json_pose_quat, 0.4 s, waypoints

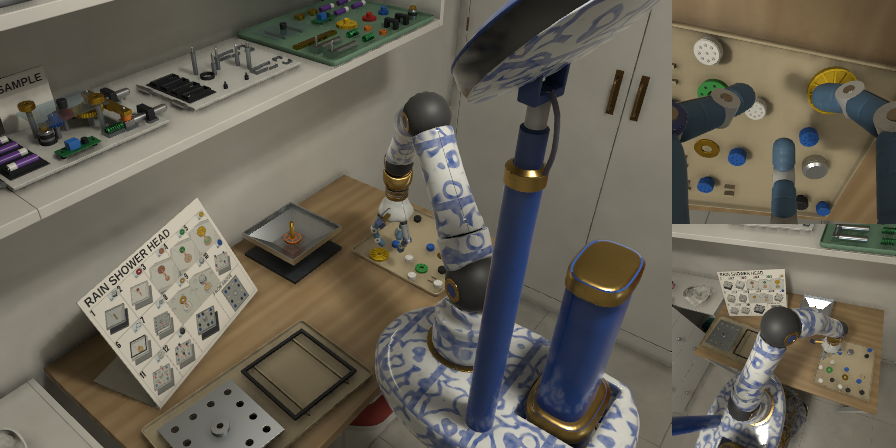R 425 -252 90, 0 1 -100, 94 -35 0, 45, tips 0 -31 146, 26 15 147, -26 15 147. Base. Camera -332 851 1118, 53 -61 -59, -76 -65 -2
{"arm": {"position": [0.425, -0.252, 0.090], "rotation": [0.002, -0.821, -0.572, -0.004], "gripper": 0.045, "thumb": [0.000, -0.031, 0.146], "index": [0.026, 0.015, 0.147], "middle": [-0.026, 0.015, 0.147]}, "base": [0.000, 0.000, 0.000]}

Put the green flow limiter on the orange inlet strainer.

{"arm": {"position": [0.353, -0.288, 0.063], "rotation": [0.001, -0.871, -0.490, -0.003], "index": [0.026, 0.016, 0.147]}}
